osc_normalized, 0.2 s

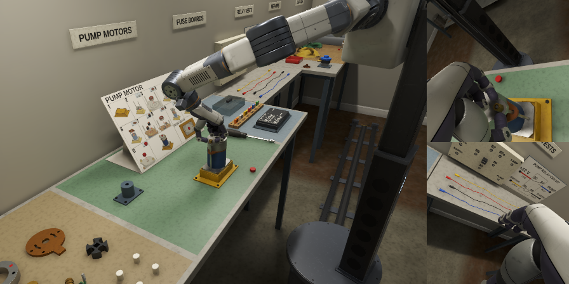R 305 -470 496, 0 0 -100, 100 0 0, 96, tips 15 -12 123, 21 106 124, 4 106 125, -13 107 122, -28 104 102. L 321 555 145, 0 0 -100, 70 72 0, 10, tips 17 -29 106, 17 -65 108, 7 -43 74, -10 -40 66, -22 -40 57. Camera -264 1165 608, 60 -64 -48, -73 -69 0

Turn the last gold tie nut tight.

[0.000, 0.000, 0.000, 0.000, 0.000, 0.000, -1.00, 0.000, 0.000, 0.000, 0.000, 0.000, 0.000, 0.000, 0.000, 0.000, 0.000, 0.000, 0.000, 0.000, 0.000, 0.000, 0.000, 0.000, 0.000, 0.002, 0.003, 0.427, 0.79, 0.000, 0.000, 0.000, 0.000, 0.000, 0.000, 0.000, 0.000, 0.000, 0.000, 0.000, 0.000, 0.000, 0.000, 0.000]
